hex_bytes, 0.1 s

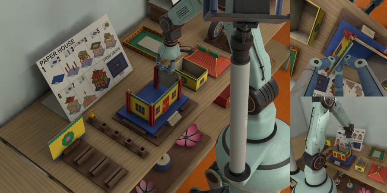R 96 1220 1315, -2 100 0, -62 -1 -78, 0, tips 0 -8 145, 5 4 144, -7 5 143. Base. Camera 1394, 0 72 69, 100 0 0

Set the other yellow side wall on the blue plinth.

8047FE871800800800DAE800800800800800800800800800800800800
